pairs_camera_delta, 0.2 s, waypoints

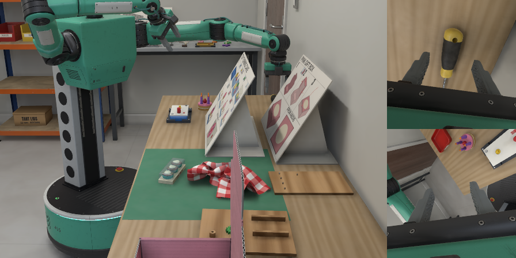R -77 -339 1777, 39 53 75, -43 83 -35, 59. L 365 -170 2026, 0 94 35, 100 1 -3, 70. Base. Camera 582, -1 -94 -34

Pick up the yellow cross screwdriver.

R: position x=+0 y=+1 z=+0 | L: position x=-1 y=+22 z=+5 rotation rx=-0.1 ry=+0.4 rz=+0.2 grip=-8 | base forward=+0 left=+0 turn_left=+0.0
